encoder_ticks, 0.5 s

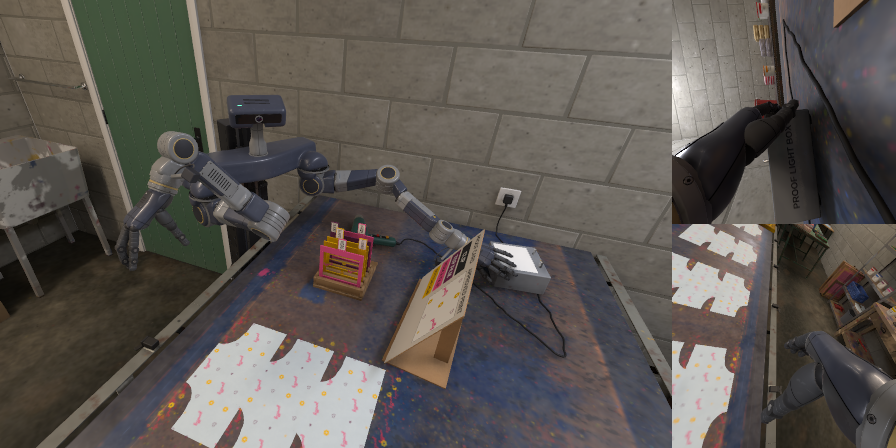R joints -8 107 37 86 -97 -109 -2, 390 -443 341, 13 6 -99, 12 -99 -5, 96, tips 15 -12 123, 21 106 124, 4 106 125, -13 107 122, -28 104 102. L joints 44 93 -121 45 36 -28 30, 732 561 55, 24 78 -58, -97 18 -15, 29, tips 69 -88 86, 32 -124 113, 8 -140 114, -19 -119 117, -43 -101 101. Torso joints 447. Base. Camera 1091 -542 790, -64 57 -51, 64 77 5
1954,3266,2465,3022,944,811,2028,96,15,-12,123,21,106,124,4,106,125,-13,107,122,-28,104,102,2544,3111,672,2557,2462,1731,2389,29,69,-88,86,32,-124,113,8,-140,114,-19,-119,117,-43,-101,101,447,0,0,2048

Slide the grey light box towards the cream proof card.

1951,3267,2463,3024,942,809,2028,96,15,-12,123,21,106,124,4,106,125,-13,107,122,-28,104,102,2563,3113,671,2568,2450,1716,2407,8,69,-88,86,27,-108,120,2,-100,132,-19,-119,117,-44,-101,101,448,0,0,2048
